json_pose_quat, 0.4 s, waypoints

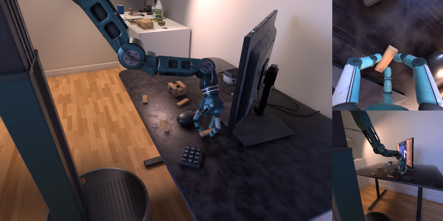R 488 -190 755, 0 0 -100, -4 100 0, 32, tips 0 -25 152, 21 12 152, -20 12 152. Base. Camera 82 -748 1282, 31 78 -55, 93 -37 0
{"arm": {"position": [0.488, -0.190, 0.755], "rotation": [0.002, -0.020, 1.000, 0.000], "gripper": 0.032, "thumb": [0.000, -0.025, 0.152], "index": [0.021, 0.012, 0.152], "middle": [-0.020, 0.012, 0.152]}, "base": [0.000, 0.000, 0.000]}

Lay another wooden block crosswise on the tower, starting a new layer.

{"arm": {"position": [0.489, -0.176, 0.806], "rotation": [0.002, -0.020, 1.000, 0.001], "gripper": 0.014, "thumb": [0.000, -0.017, 0.150], "index": [0.016, 0.009, 0.150], "middle": [-0.015, 0.009, 0.150]}}
